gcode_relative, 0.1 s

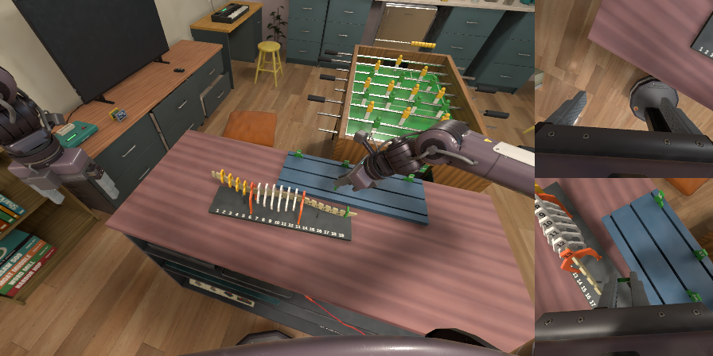R 531 -276 157, 41 34 -85, 65 -76 0, 17. L 472 366 266, 0 0 -100, 0 -100 0, 110. Base. Head -7 50. Camera 132 -9 677, 64 -7 -77, -11 -99 0

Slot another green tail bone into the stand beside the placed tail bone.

T1 G91 G1 X-9.5 Y-0.2 Z-0.2 A0.0 B0.0 C3.8 S0.0
